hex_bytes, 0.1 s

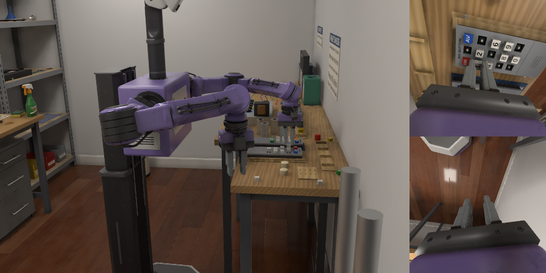R 79 447 1141, 0 100 0, 98 0 19, 28. L 334 528 1654, 0 100 0, -98 0 18, 15. Base. Camera 589, -1 29 96, 100 3 0

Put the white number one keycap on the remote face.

800800800800800800B417FD7FF813800800800FF0800800800
